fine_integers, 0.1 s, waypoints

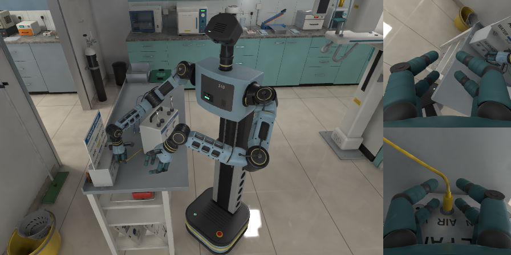R 483 -403 916, -2 2 -100, 64 77 0, 26, tips 18 -21 131, 19 21 131, -19 21 131, -19 -21 131. L 542 -8 1179, 41 -42 -81, -19 -91 38, 25, tips 19 21 131, 19 -21 131, -19 -21 131, -19 20 132. Base. Camera 950 609 1928, -59 -55 -60, -68 73 -1
48298,-40272,91648,-10659,-29316,-134,2559,1848,-2068,13069,1857,2110,13090,-1857,2064,13118,-1857,-2064,13103,54200,-816,117934,26377,-1429,6308,2511,1876,2057,13123,1857,-2074,13117,-1857,-2073,13117,-1857,2022,13162,0,0,0

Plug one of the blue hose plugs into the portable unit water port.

48241,-40177,91760,-10718,-29293,-128,2512,1848,-2058,13073,1857,2167,13139,-1857,2111,13080,-1857,-2131,13064,54234,-792,117922,26294,-1370,6243,2425,1877,2056,13120,1857,-2078,13113,-1857,-2077,13112,-1857,2023,13157,-9,1,-3
